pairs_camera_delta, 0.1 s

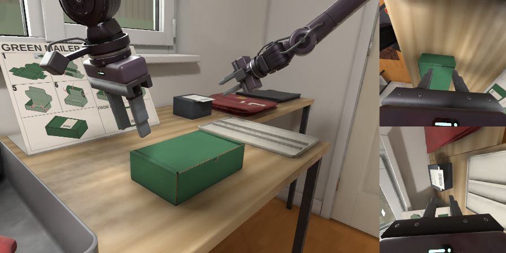R 123 -136 913, -65 34 67, 37 92 -11, 30. L -100 -2 465, 17 85 50, -74 -22 64, 48. Base. Camera 276, 4 -95 -30

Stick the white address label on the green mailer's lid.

R: position x=+6 y=-6 z=+30 rotation rx=+2.7 ry=-1.5 rz=+3.5 | L: position x=+0 y=+0 z=+0 | base forward=+0 left=+0 turn_left=+0.0
